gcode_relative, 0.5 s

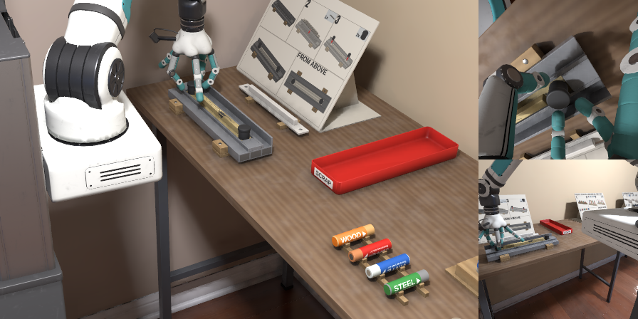R 445 487 924, 0 0 -100, 100 10 0, 46, tips 0 -31 146, 111 -36 131, 18 25 146, -18 25 146, -111 -36 131. Camera -212 -1262 1812, 35 78 -51, 92 -40 2

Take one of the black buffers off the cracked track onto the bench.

G91 G1 X-0.4 Y-0.5 Z-4.5 A0.0 B0.0 C0.0 S35.0
M100 (thumb) 0.0 7.0 0.0
M100 (middle) -4.4 -4.9 0.3
M100 (ring) 4.3 -5.2 -0.1
